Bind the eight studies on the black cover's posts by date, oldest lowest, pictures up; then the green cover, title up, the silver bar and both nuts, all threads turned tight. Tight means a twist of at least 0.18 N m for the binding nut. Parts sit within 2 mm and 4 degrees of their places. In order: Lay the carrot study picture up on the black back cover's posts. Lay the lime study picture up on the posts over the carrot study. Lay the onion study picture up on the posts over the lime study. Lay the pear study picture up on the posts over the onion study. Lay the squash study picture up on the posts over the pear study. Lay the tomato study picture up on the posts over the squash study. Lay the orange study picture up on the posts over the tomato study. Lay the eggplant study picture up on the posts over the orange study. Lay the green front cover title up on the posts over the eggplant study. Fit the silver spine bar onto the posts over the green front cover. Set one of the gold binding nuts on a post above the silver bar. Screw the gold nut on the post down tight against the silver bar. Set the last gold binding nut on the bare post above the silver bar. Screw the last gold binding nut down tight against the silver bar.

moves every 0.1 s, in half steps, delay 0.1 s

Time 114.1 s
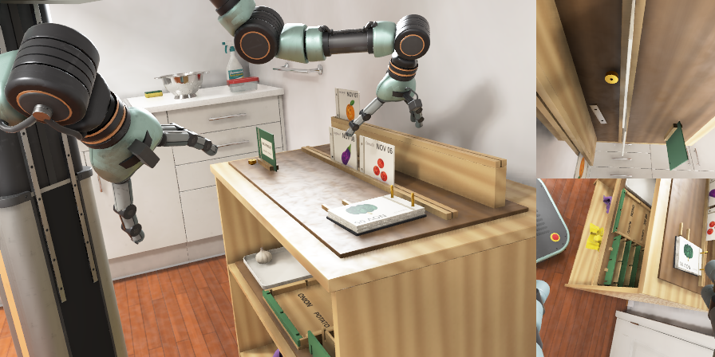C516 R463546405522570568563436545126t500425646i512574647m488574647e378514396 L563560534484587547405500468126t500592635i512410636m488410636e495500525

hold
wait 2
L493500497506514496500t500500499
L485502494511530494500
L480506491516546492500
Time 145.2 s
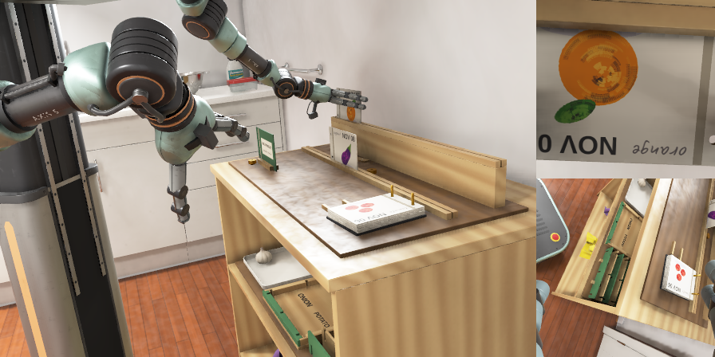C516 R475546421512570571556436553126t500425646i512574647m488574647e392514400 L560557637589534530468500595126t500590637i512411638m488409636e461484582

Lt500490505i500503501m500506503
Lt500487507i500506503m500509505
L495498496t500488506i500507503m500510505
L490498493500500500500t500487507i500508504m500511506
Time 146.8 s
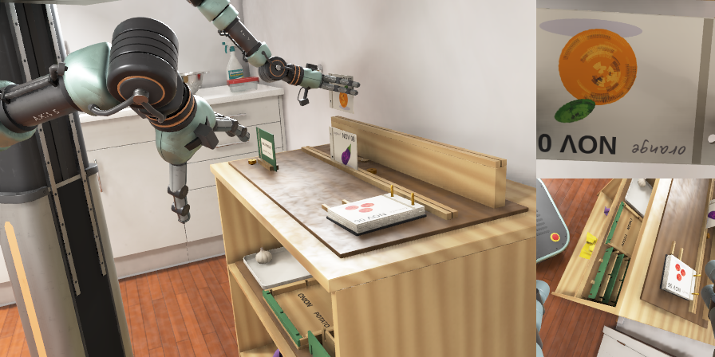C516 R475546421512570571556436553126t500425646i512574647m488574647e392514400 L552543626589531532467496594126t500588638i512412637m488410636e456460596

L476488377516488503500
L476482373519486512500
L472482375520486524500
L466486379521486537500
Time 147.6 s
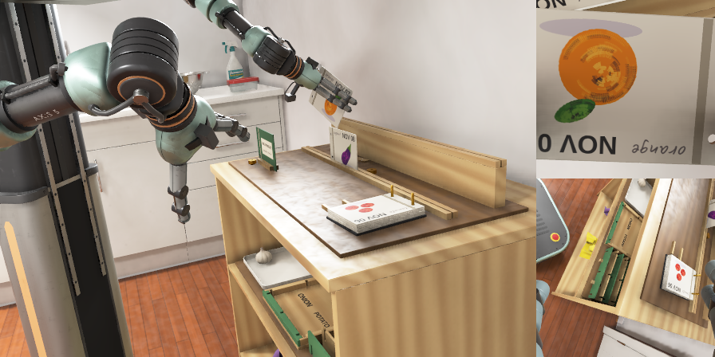C516 R475546421512570571556436553126t500425646i512574647m488574647e392514400 L539543580559559556470452582126t500588638i512412637m488410636e453467593

L482534445511512567500
L486540446511518567500
L488544447510520565500t500490505i500508504m500511506
L489552443510520565500
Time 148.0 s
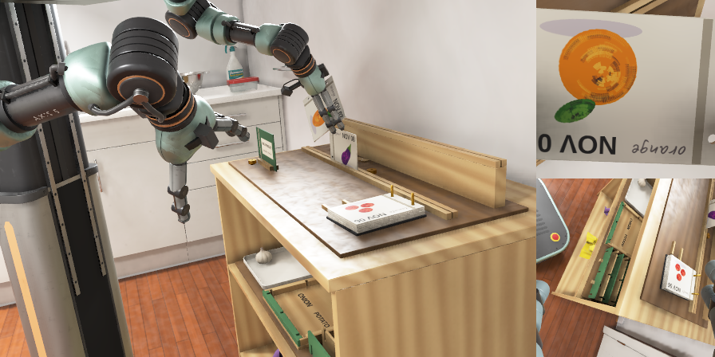C516 R475546421512570570556436553126t500425646i512574647m488574647e392514400 L536553569532577555507440580126t500588638i512412637m488410637e450489580

L493558439511520566500
L501562435512522564500
L503560436512520559500
L503544447511514546500
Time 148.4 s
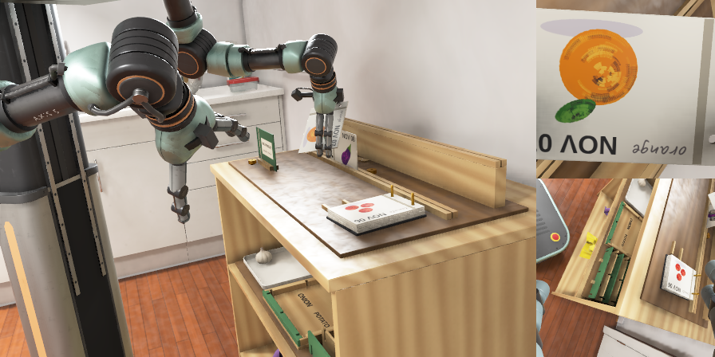C516 R475546421512570571556436553126t500425646i512574647m488574647e392514400 L535565558507581558540444573126t500588637i512412637m488411637e457510551

L500530463508510532500
L499512487505506513500
hold
hold
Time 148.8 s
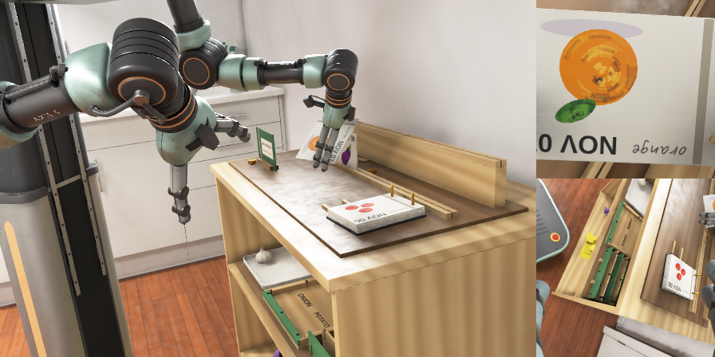C516 R475546421512570571556436553126t500425646i512574647m488574647e391514400 L536569553498579562551448568126t500588637i512412637m488411637e461513540

hold
hold
hold
hold
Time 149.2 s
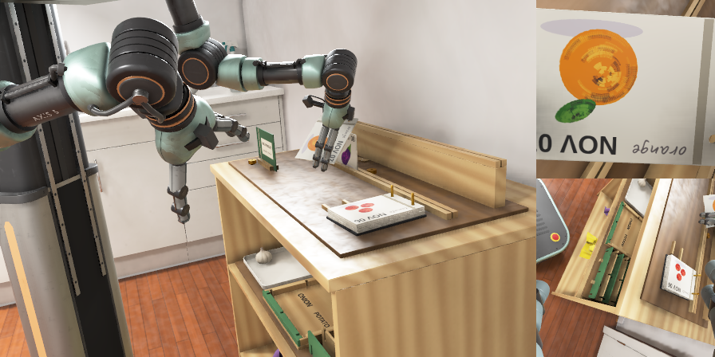C516 R475546420512570571556436553126t500425646i512574647m488574647e392514400 L536569553498579562551448568126t500588637i512412637m488411637e461513540

L497498501
hold
hold
hold
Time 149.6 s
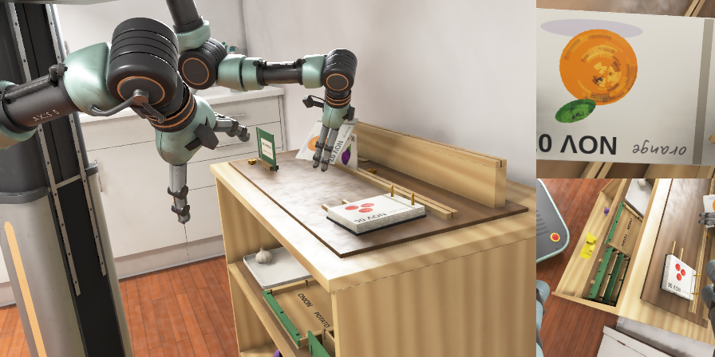C516 R475546421512570571556436553126t500425646i512574647m488574647e391514400 L536569553498579562551448568126t500588637i512412637m488411637e461513541

hold
B503493498
B507479494
B512465491
B515457489
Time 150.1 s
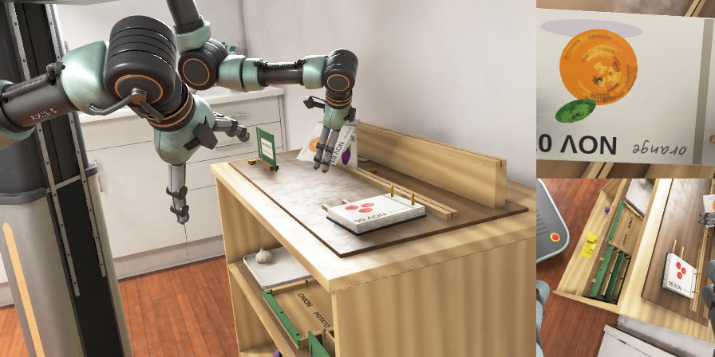C516 R475546416513570570556437553126t500425646i512574647m488574647e390514392 L537570548499579561552448568126t500588637i512412637m488411637e462513532

B515458489
B510469492
B504487496
hold
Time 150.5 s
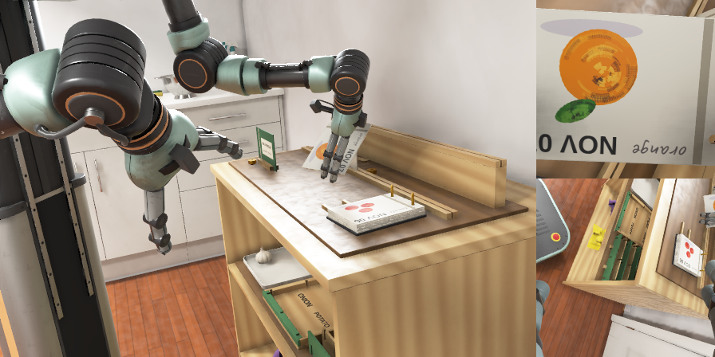C516 R473547393515569571558436550126t500425646i512574647m488574647e388514379 L538568523501578563554447565126t500588637i512412637m488411637e464513516

hold
hold
hold
hold
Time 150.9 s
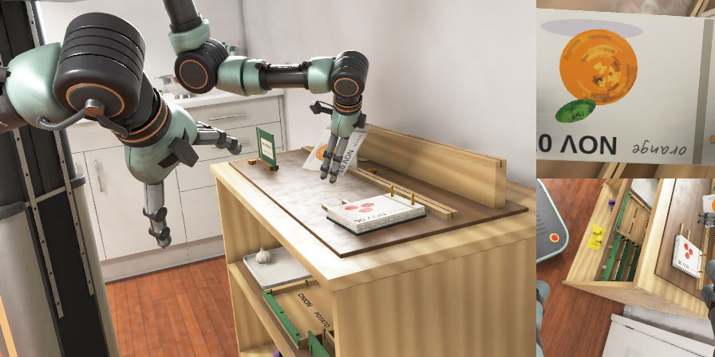C516 R473546399515570570558437551126t500425646i512574647m488574647e389514380 L539570529501579561554448566126t500588637i512412637m488411637e464513518

hold
hold
hold
hold
